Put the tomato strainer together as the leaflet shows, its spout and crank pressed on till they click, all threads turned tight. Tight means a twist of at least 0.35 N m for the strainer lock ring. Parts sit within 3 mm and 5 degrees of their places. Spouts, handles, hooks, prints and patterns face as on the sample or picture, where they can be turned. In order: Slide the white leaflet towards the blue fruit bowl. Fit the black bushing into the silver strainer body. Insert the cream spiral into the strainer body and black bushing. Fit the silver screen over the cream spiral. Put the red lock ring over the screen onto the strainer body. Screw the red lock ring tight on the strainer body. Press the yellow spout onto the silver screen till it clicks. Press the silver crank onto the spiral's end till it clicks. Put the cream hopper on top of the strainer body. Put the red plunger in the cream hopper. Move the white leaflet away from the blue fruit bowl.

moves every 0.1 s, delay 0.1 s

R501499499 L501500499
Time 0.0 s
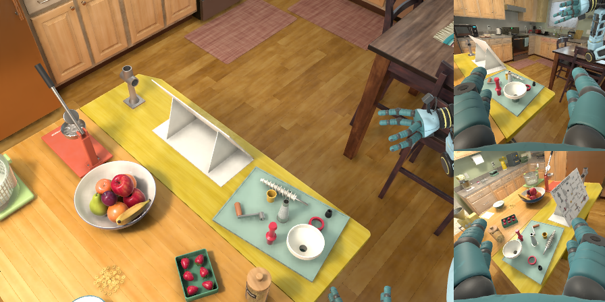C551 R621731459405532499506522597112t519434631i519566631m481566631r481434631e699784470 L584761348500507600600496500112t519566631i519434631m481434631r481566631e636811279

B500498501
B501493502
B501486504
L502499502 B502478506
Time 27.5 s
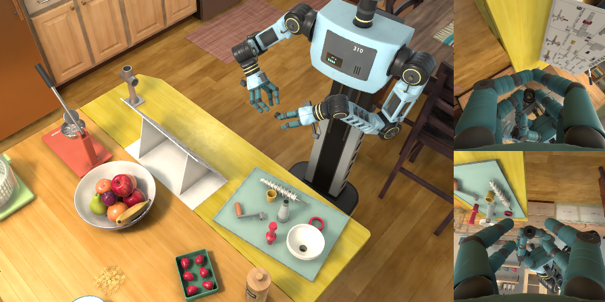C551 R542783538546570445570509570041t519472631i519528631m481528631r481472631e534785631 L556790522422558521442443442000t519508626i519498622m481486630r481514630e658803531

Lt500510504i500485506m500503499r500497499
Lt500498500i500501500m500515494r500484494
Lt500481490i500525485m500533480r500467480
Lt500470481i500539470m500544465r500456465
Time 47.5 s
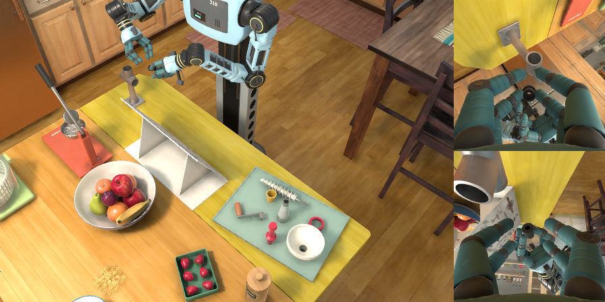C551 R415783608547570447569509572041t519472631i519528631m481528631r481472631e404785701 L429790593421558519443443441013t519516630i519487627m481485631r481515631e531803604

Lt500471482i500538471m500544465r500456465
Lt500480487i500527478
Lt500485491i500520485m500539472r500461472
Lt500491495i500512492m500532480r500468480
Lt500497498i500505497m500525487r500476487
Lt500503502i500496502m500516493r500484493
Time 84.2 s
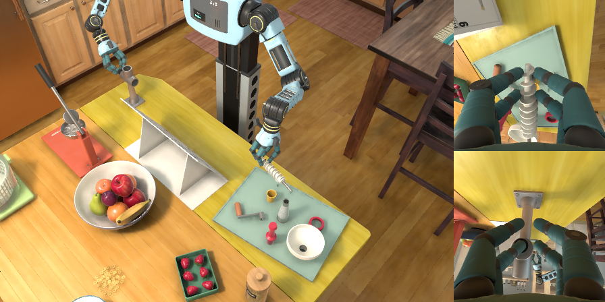C551 R383810621546571446570509571012t519486631i519513631m481514631r481487630e386737714 L535802491485597479587523544011t519512630i519485630m481481631r481517630e570781567

R506499496 L481452516493533495500e527461489
R507499495r500498501 L477459519493533495500e525460490
R508500495r500497502 L473468522493533495500e518467492
R510500494 L467480525493533496500e509479493
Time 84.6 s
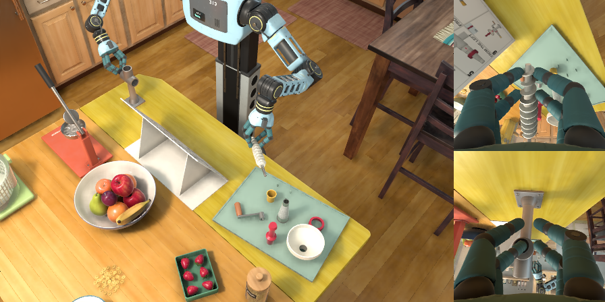C551 R383810620545571446571509570012t519486631i519513631m481514631r481488630e386737713 L526786497483596477598519505011t519512630i519485630m481481631r481517630e580768563

R511500493r500496502 L462488526492533496500
R512499492r500497502 L458494526491533495500
R513499492 L457496526491533495500
R514498491 L456497524491532495500
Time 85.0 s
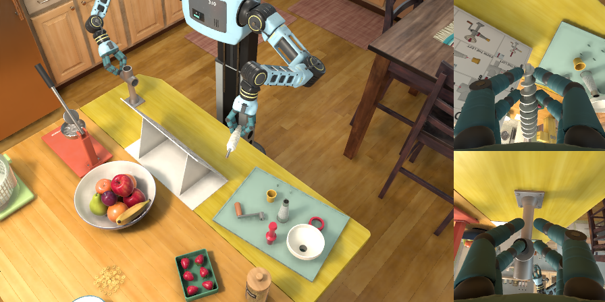C551 R383810620545571445571509570012t519486631i519513631m481514631r481486630e386737713 L513782506480595475594512470011t519512630i519485630m481481631r481517630e582761560

R515498490 L456498523491532495500
R517498489 L454498521491532495500
R518498488r500498503 L453499520491532495500
R519497488r500498503 L452500520490532495500
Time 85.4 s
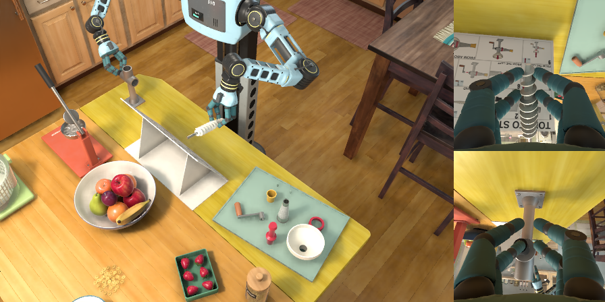C551 R384810619544571445572508569012t519486631i519513631m481514631r481486630e385738713 L493781516477594473573498432011t519512630i519485630m481481631r481517630e576760554

R520497487 L452501522490532495500
R522497486 L453502525489532495500
R519498487r500494504 L453502528489532494500
R516501489r500492505 L452503532489531494500
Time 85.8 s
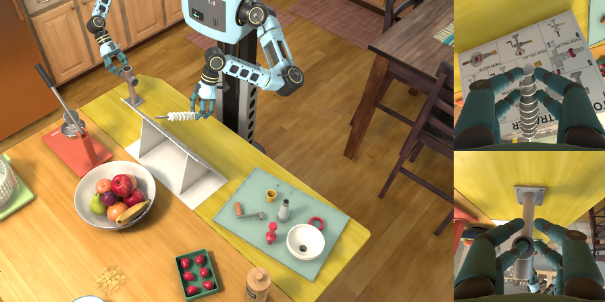C551 R386809618544571445572509569012t519486631i519513631m481514631r481491629e385738713 L476781525473592471541484410011t519512630i519485630m481481631r481517630e562764549

R515502490r500491506 L452503535489531494500
Rr500489506 L457506536489531494500e459497491
Rr500487506 L464509536488531493500
R515501492r500486506 L470517534488530493500
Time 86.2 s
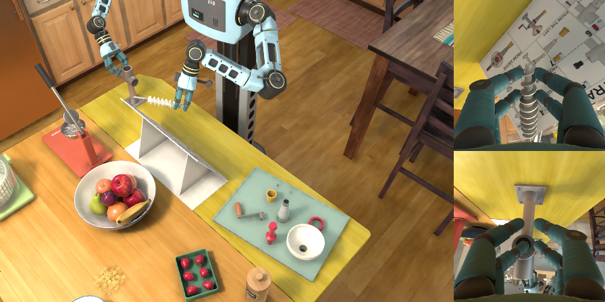C551 R386809617545570445571509569012t519486631i519513631m481514631r481492629e385738712 L457783538471590469503468405011t519512630i519485630m481481631r481517630e546766545

R513501493r500485507 L475525532488530493500
R509501496r500484507 L480534529489530493500
R506501499r500483507 L484539527489530493500
R501502502r500483506 L485539526489528493500
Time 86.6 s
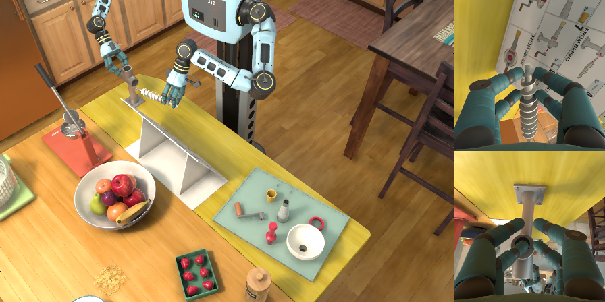C551 R386809618545570445571509570012t519486631i519513631m481514631r481490630e385738713 L448792550468588466465456417011t519512630i519485630m481481631r481517630e537767545

R496502506r500483506 L485535526490525494500
R491502509r500483505 L483526524492519495500
R487502511r500484504 L483518521495513497500t499470482r500456467
R486501512r500488502 L486509517
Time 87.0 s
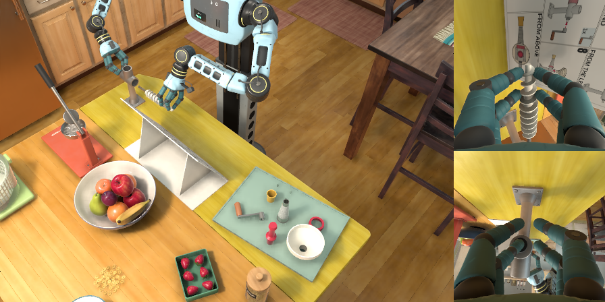C551 R385809620546571446570509571012t519486631i519513631m481514631r481482635e386737713 L442804558465587465441450436011t519512630i519485630m481481631r481517630e531770547

R489500511r500502498 L491503512
R494498509r500510496 L497499507500500500500
R498498506r500511496
Rr500508497 L503499500500500501500
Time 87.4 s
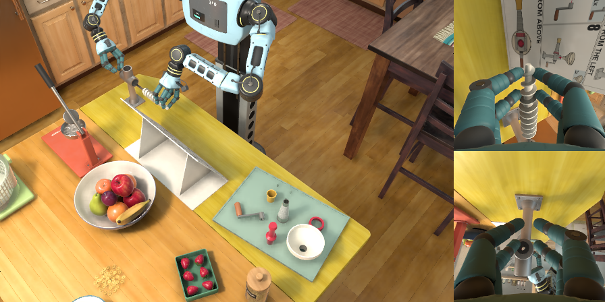C551 R380810624546571446570509571012t519486631i519513631m481514631r481480633e386736714 L438805563465587465438450439011t518512630i519485630m481481631r481517630e526771549

L502499499
hold
hold
R501499501
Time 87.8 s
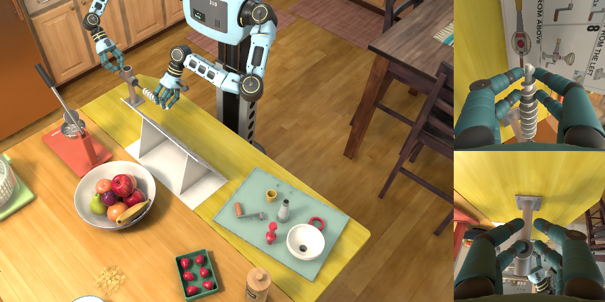C551 R380810624546571446570509571012t519486631i519513631m481514631r481485631e386736714 L438805562464587465438450440011t518512630i519485630m481481631r481517630e526771549

hold
hold
R502499500 L503499500
hold
R503499500
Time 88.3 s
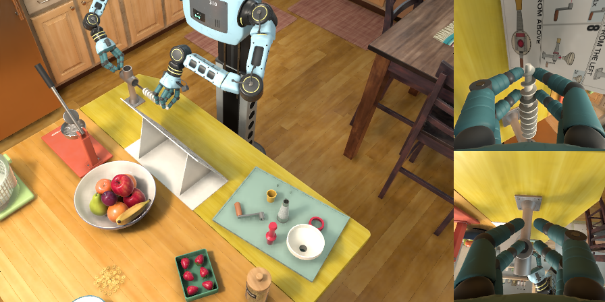C551 R380810624546571446570509571012t519486631i519513631m481514631r481486631e386736715 L438805562464586465438450440011t518512630i519485630m481481631r481517630e526771549

hold
R502499500
hold
hold
R503499499
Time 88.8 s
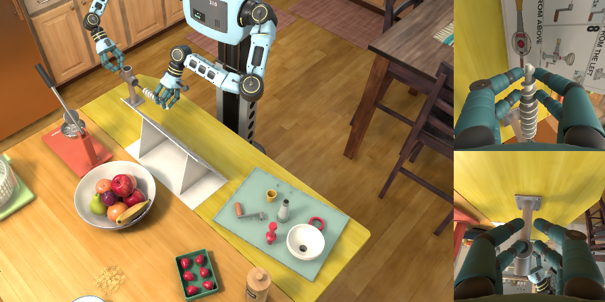C551 R380810624546571446570509571012t519486631i519513631m481514631r481486631e386736715 L439805562464587465438450440011t518512630i519485630m481481631r481517630e526771549

R504499498
R507499496
R509499494
R511499491 Lt500471482i500544463m500547462
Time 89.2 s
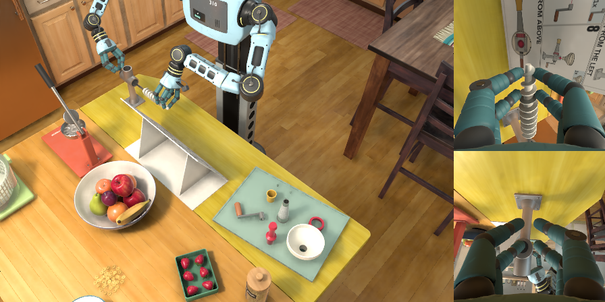C551 R381810623546571446570509571012t519486631i519513631m481514631r481486631e386736714 L439805562464587465438450440011t518512630i519485630m481481631r481517630e526771549

R511499490
R511499491
R510499493
R508500494
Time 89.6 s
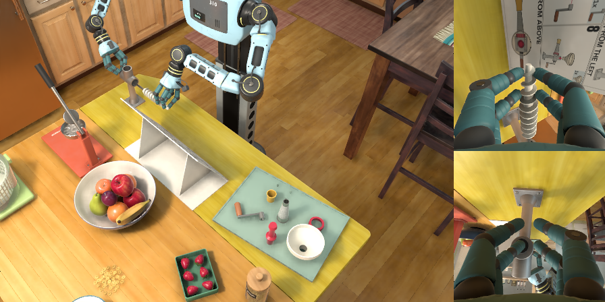C551 R385809619546571446570509571012t519486631i519513631m481514631r481486631e386737713 L439805562464587465438450440011t518512630i519485630m481481631r481517630e526771549

R507500495
R506500496
R507499496
R509499495
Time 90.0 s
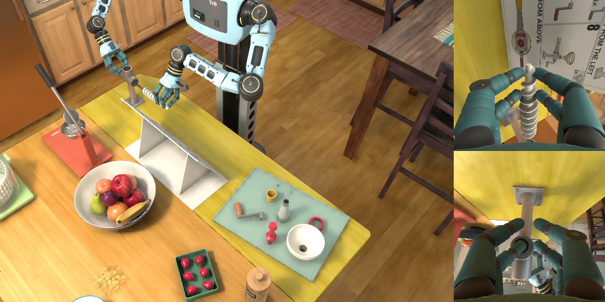C551 R386810618545571446570509570012t519486631i519513631m481514631r481487630e385738713 L438805563464586465438450440011t518512630i519485630m481481631r481517630e526771549

R510499494r500498501
R511499492
R512499491r500497502
R514500491r500496503
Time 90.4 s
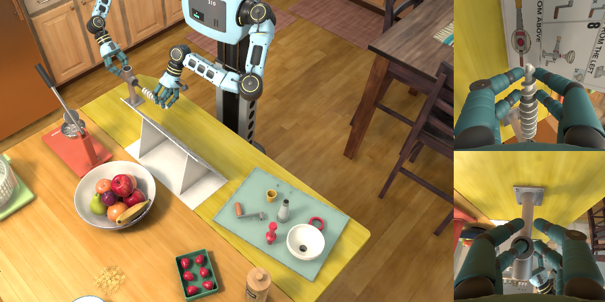C551 R386810618545571445571509570012t519486631i519513631m481514631r481489629e385738713 L438805563464587465438450440011t518512630i519485630m481481631r481517630e527771549

R514500491r500494504
R515500491r500492505
R515500490r500491505
R515501491r500490505
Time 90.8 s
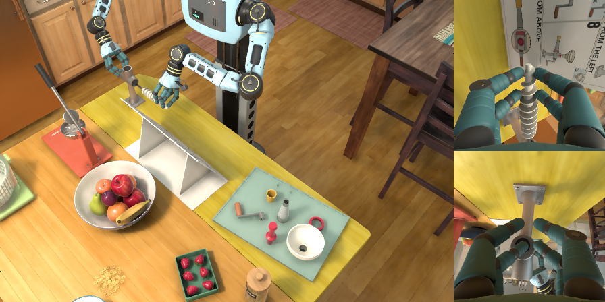C551 R386809617545570445571509570012t519486631i519513631m481514631r481491628e385738712 L438805563464587465438450440011t518512630i519485630m481481631r481517630e527771548

R515501491r500489506
Rr500488506
Rr500487507
Rr500486507 L505499497501500501500
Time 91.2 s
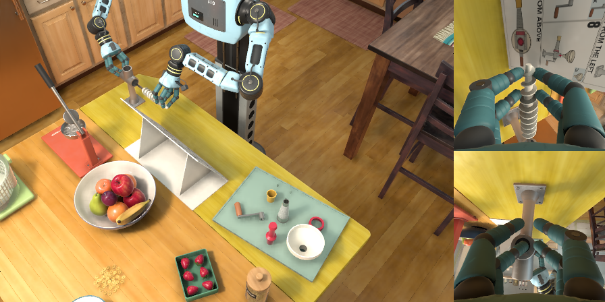C551 R387809617545570445571509569012t519486631i519513631m481514631r481491628e385738712 L438805563464587465438450440011t518512630i519485630m481481631r481517630e527771548

Rr500485507
Rr500484507
Rr500483507
R514501491r500482507
R513501492r500481507
R512501493r500480508 Lt501471483
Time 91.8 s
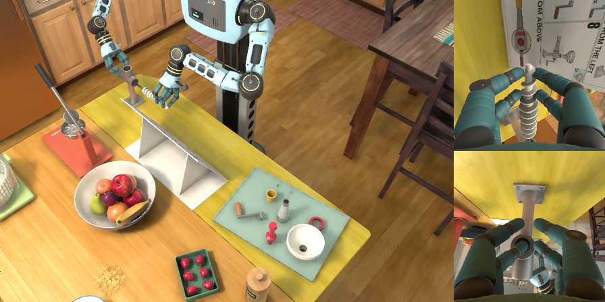C551 R387809617545570445571509569012t519486631i519513631m481514631r481490629e385738712 L438805563464587465438450440011t518512630i519485630m481481631r481517630e528771548

R510501495r500479508 L504500498
R507501498r500479507
R504501500r500478506 L502500499
R500501502 L499500502
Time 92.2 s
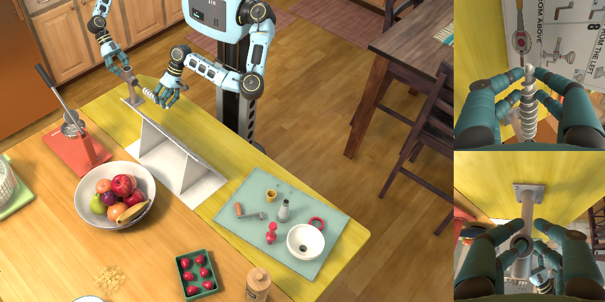C551 R387809618545570445571509570012t519486631i519513631m481514631r481488631e385738713 L438805563464587465438450439011t519512630i519485630m481481631r481517630e528771548

R495501505r500479505 L494499507
R490502508r500480504 L488499513e479496502
R487502511 L483499517e474491501
R487501512r500486501 L480499519e472491503
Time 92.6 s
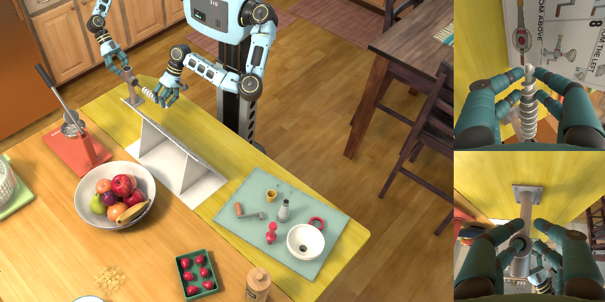C551 R386809619546570446570509571012t519486631i519514631m481514631r481483634e386737713 L438805564464587465438450439011t519512630i519485630m481481631r481517630e524771549

R489500512r500509497 L481498520e473490504
R493499510r500516496 L484498519e476489503
R497499507r500515496 L488498516e480491503
Rr500509497 L492499510
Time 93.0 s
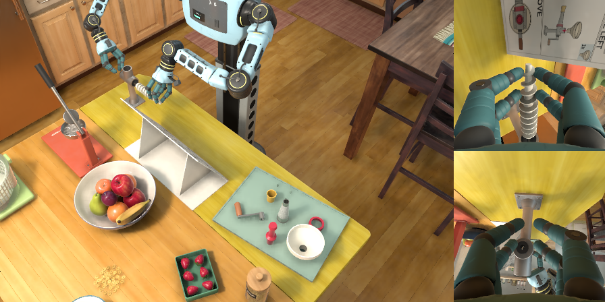C551 R381810623546571446570509571012t519486631i519514631m481514631r481477634e386736714 L429805571464587465438450439011t519512630i519485630m481481631r481517630e514767550

L495499506
R501499500
hold
hold
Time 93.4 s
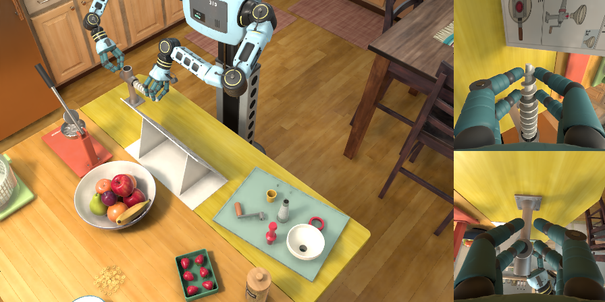C551 R380810624546571446570509571012t519486631i519514631m481514631r481485631e386736715 L427805574464587465438450439011t519512630i519485630m481481631r481517630e510766551

hold
L501499501
L500499502
L499499503501501500500
L499499503
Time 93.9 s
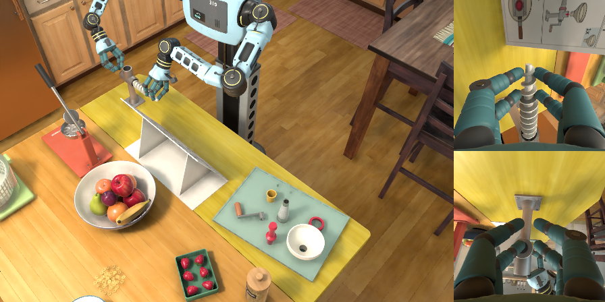C551 R380809624546571446570509571012t519486631i519514631m481514631r481486631e386736715 L426805574464587465438450439011t519512630i519485630m481481631r481517630e510766552

L499499503
L498499504
L498499504
L498499504
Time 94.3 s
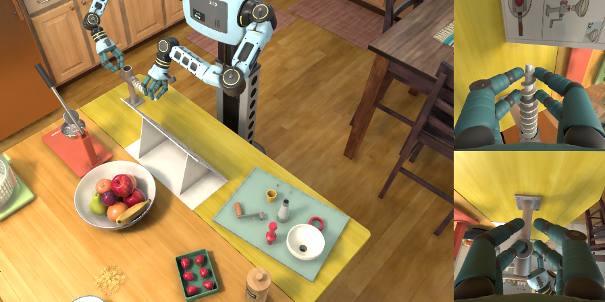C551 R380809624546571446570509571012t519486631i519514631m481514631r481486631e386736715 L425805576464587466437451440011t519512630i519485630m481481631r481517630e509766552

L498499504
hold
L500499503
Lt499471484i500544462m500547461
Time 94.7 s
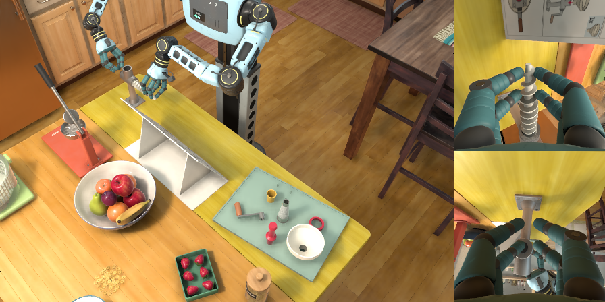C551 R380809624546571446570509571012t519486631i519514631m481514631r481486631e386736715 L424805577464587466438451439011t519512630i519485630m481482631r481517630e507766553

hold
hold
L500499502
L498499504e495494500
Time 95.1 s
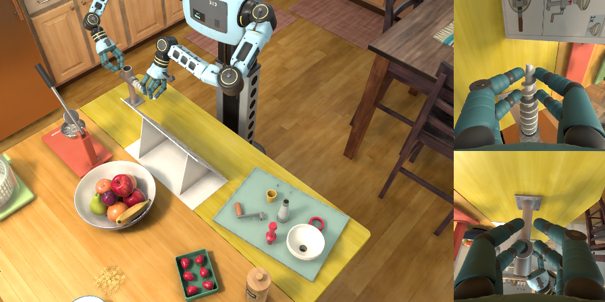C551 R380809624546571446570509571012t519486631i519514631m481514631r481486631e386736715 L424805577464587466438451439011t518513631i519486630m481482630r481517631e507766553

L495499507e490491501
L492499510e487490503
L489499512e484494507
L488499513e484497509
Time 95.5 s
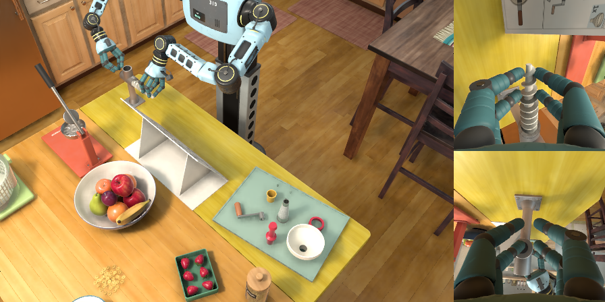C551 R380809624546571446570509571012t519486631i519514631m481514631r481486631e386735715 L422805579464587466438451439011t518513631i519486630m481482630r481517631e504764554

L489499514
L490499513
L492499510
L495499506
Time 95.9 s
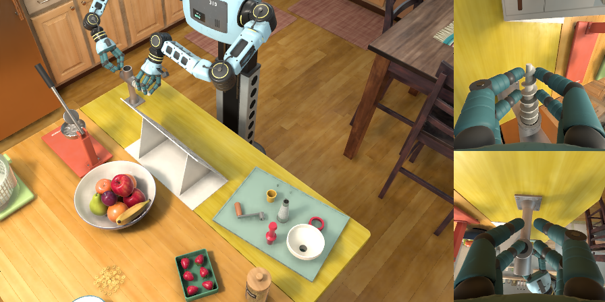C551 R380810624546571446570509571012t519486631i519514631m481514631r481486631e386735715 L417806583464587466438451439011t518513631i519486630m481482630r481517631e499763557

L498499504t500470483i500543464m500546463
L500499502
hold
hold
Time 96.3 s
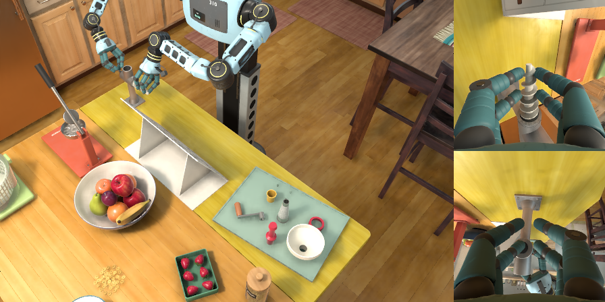C551 R380809624546571446570509571012t519486631i519514631m481514631r481486631e386735715 L416806585464587466438451439011t519513631i519486630m481482630r481517631e497763558

hold
Rt500491500i500510500m500509500r500491500 Lt500484493i500526486m500528486r500473487
Lt499500500i500501500m500501500r500499500
Ri500508500 Lt500502500i500498500m500498500r500502500
Lt500504500i500496500m500496500r500504500
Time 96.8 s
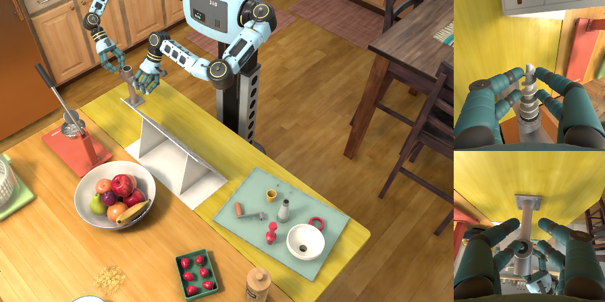C551 R380809624546571446570509571027t519478631i519521631m481521631r481479631e386735715 L416806585464587466438451439014t518514631i519484630m481481631r481519631e497763559

Lt500512500i500490500m500490500r500510500
Lt500515499i500486500m500487500r500512499
Lt500510499m500491500r500506499
Lt500504500i500495500m500499500r500502500
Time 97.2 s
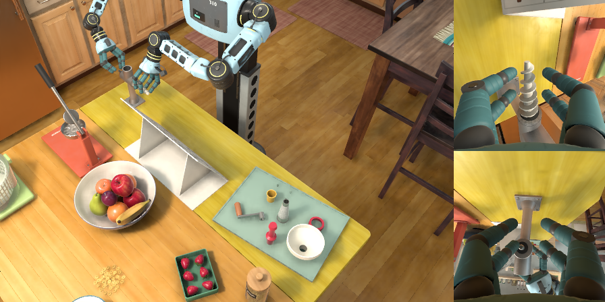C551 R380810624546571446570509571030t519477631i519523631m481523631r481477631e386735715 L415805585464587466438451440038t518527631i519473631m481470631r481529631e497763559

Li500500501r500499500
hold
Li500501500
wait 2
R500499502 L502497501t500505500i500494500m500495500r500505500
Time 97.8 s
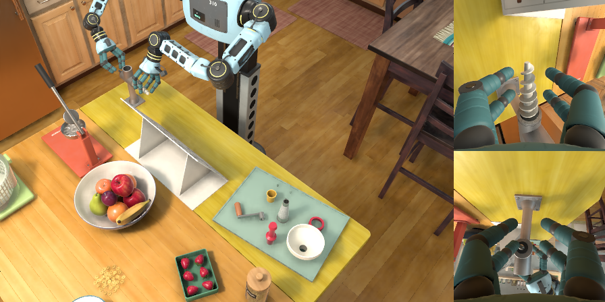C551 R380809624546571446570509571030t519477631i519523631m481523631r481477631e386736715 L415806585464587466438451439041t518529631i519471631m481471631r481529631e497763559

R498498503 L504493502
R495498507 L507487504m500495500r500505500e498490496
R492497510 L511483504t500502500e498483493
R488496514 L518481499499499498500e503483489
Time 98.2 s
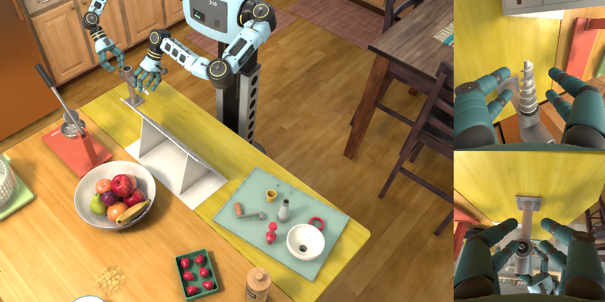C551 R379809625546571446570509571030t519477631i519523631m481523631r481477631e387735715 L417803586464587466438450440051t518534631i519466631m481467631r481533631e497762558

R485495516 L526482490499499496500e510487486
R483495518 L536485477498499494500
R483495517 L543490464498499492500
R485495516 L549494455497499491500
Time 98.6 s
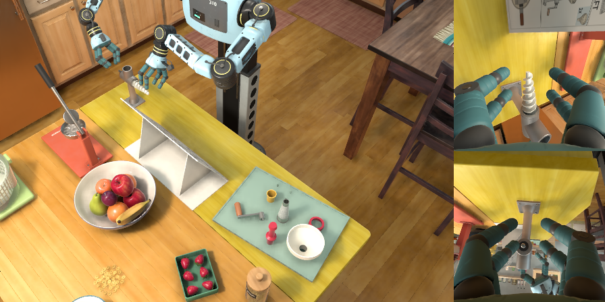C551 R373808631546571446570509571030t519477631i519523631m481523631r481477631e387733716 L426797581468588465436452440052t518534631i519466631m481466631r481534631e501757553

R488496513 L552497450497499490500
R491497510 L553497449497499490500
R495498507 L553498448497499489500
R498498504 L553499448497499489500
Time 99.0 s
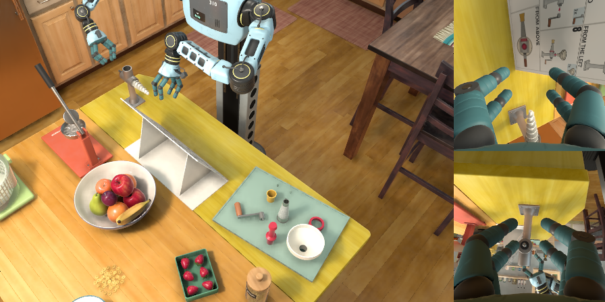C551 R368807636546571446570509571030t519477631i519523631m481523631r481477631e388732717 L443796564478589461432457441052t518534631i519466631m481466631r481534631e517754544

L553501447497499489500
L552501447496499489500
L553502447496498489500
L553503448496498489500
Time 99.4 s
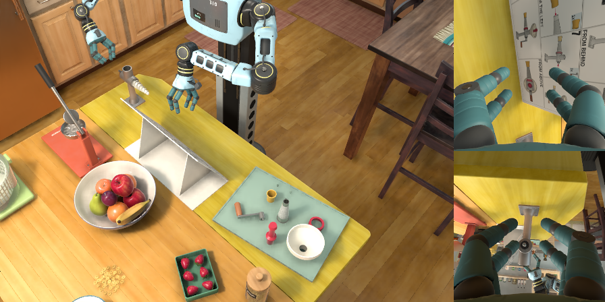C551 R368806636546571446570509571030t519477631i519523631m481523631r481477631e388732717 L461796545489590458427464442052t518534631i519466631m481466631r481534631e536750539

L554503449497499489500
L554503450497499489500
L554504450497499490500
L554505450496499490500
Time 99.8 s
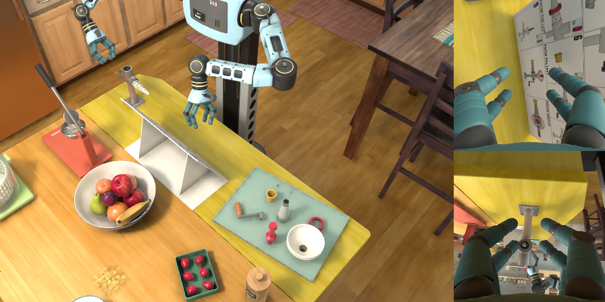C551 R368806636546571446570509571030t519477631i519523631m481523631r481477631e388732717 L480797526501589454423471442052t518534631i519466631m481466631r481534631e553746540

L553506450496499490500
L553507450496499490500
L553508450497499490500
L553508450496499490500e519492509
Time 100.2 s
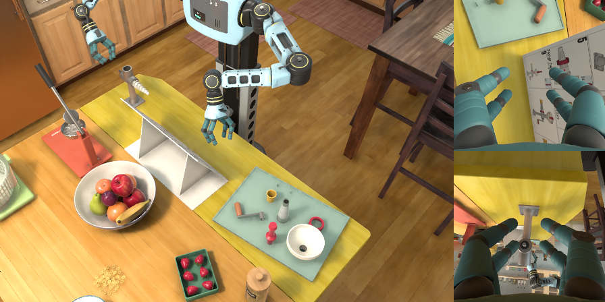C551 R368806636546571446570509571030t519477631i519523631m481523631r481477631e388732717 L498799508512586451421478443052t518534631i519466631m481466631r481534631e566744544

L552508449496499489500
L552509450496499489500
L552511450496499490500
L552512450496499490500
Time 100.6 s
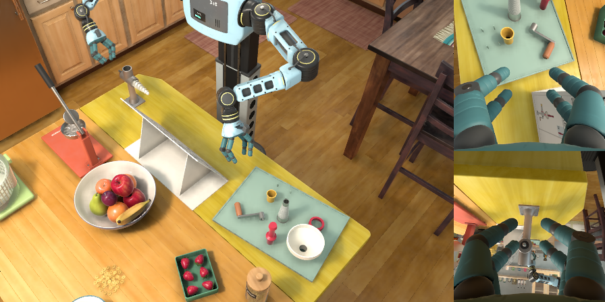C551 R368806636546571446570509571030t519477631i519523631m481523631r481477631e388732717 L516803489524582448419487442052t518534631i519466631m481466631r481534631e572741547

L552512450496499490500
L551513450496499490500
L550514451496499490500
L547515453496500491500
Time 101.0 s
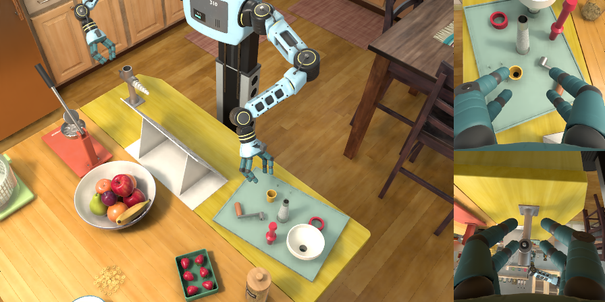C551 R368806636546571446570509571030t519477631i519523631m481523631r481477631e388732717 L534807471534576445419494442052t518534631i519466631m481466631r481534631e573742547

L542516458497500492500
L533517466
L524517474498500497500
L515514483
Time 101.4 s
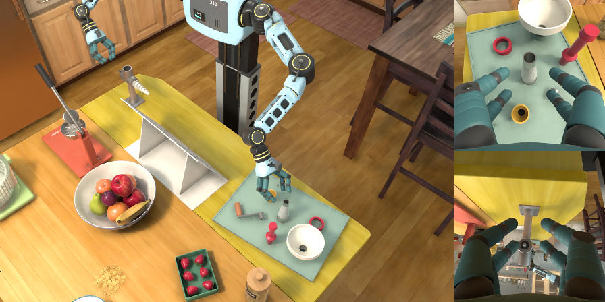C551 R368806636546571446570509571030t519477631i519523631m481523631r481477631e388732717 L549813456541572444419499441052t518534631i519466631m481466631r481534631e569745546

L508510490
L503505496
hold
hold
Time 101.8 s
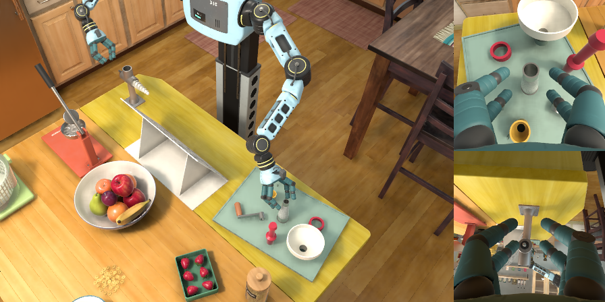C551 R368806636546571446570509571030t519477631i519523631m481523631r481477631e388732717 L552816452541571443419500441052t518534631i519466631m481466631r481534631e566748544

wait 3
R500500501 L499500501
L498500501
R500500501
hold
hold
